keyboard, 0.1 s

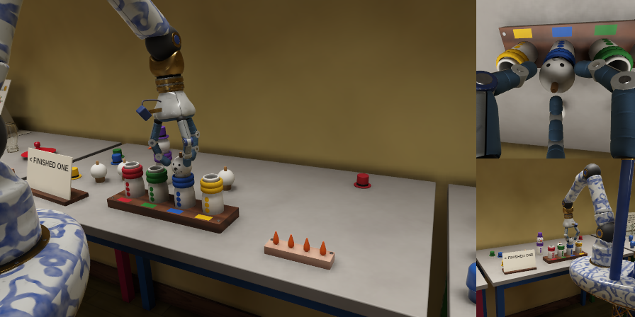R -137 256 792, 8 99 -10, -47 13 87, 51, tips 0 -33 146, 29 16 146, -29 17 146. Base. Camera 392, -1 31 95, 100 4 0

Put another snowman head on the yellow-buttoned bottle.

> d7 r8 w11 i1 e6 z11
